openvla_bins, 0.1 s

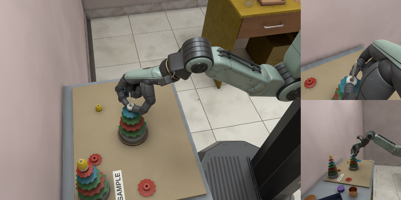R -61 25 780, -30 83 47, -77 -50 39, 7, tips 23 37 129, 24 72 131, 8 55 75, -14 52 67. Camera 782, 0 -62 -79

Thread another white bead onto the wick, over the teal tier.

128 128 129 128 128 128 11 128 126 129 128 130 129 128 128 128 128 128 128
